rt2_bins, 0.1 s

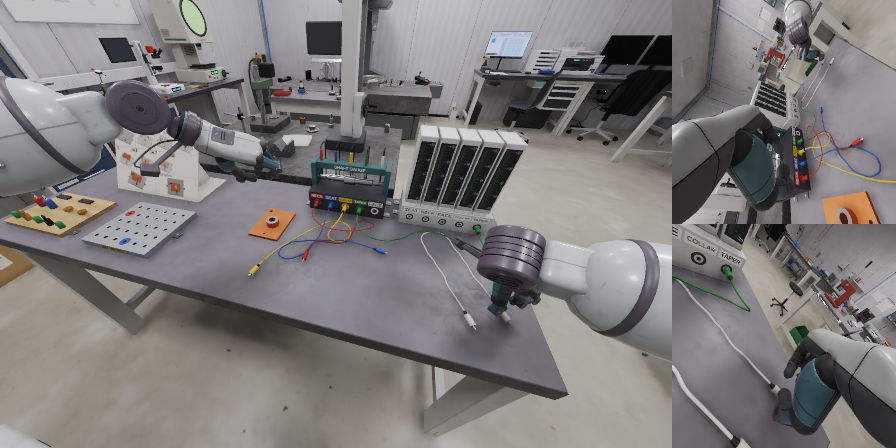R 590 -301 35, -12 -13 -98, 59 -81 4, 9, tips 24 37 133, 26 79 135, 8 54 93. L 659 337 252, 52 -1 -86, -25 96 -16, 9, tips 25 -37 133, 26 -79 135, 9 -55 93. Base. Camera 216 22 535, 73 20 -65, 26 -96 0

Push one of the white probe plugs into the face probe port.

0 128 128 126 129 127 126 235 128 128 128 128 128 128 128 128 128 128 128 128 128 128 128 236 128 128 128 128 128 128 128 128 128 128 128 128
